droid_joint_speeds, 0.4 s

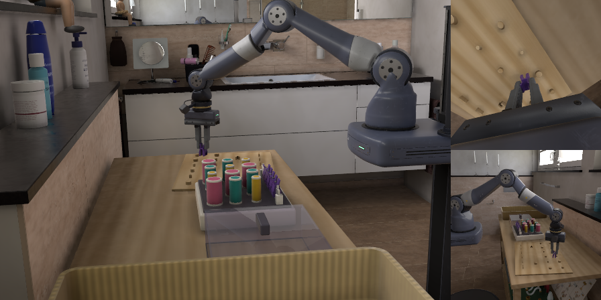R joints 26 69 51 0 59 -88, 604 -270 849, 0 -1 -100, 88 -48 1, 17. Torso joints 555. Base. Camera 703 1532 1256, -9 -97 -23, -99 10 -3

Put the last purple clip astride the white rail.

[-0.17, -0.49, 0.49, 0.02, 0.01, -0.08, 0.89, 0.000, 0.000, 0.000, 0.000]
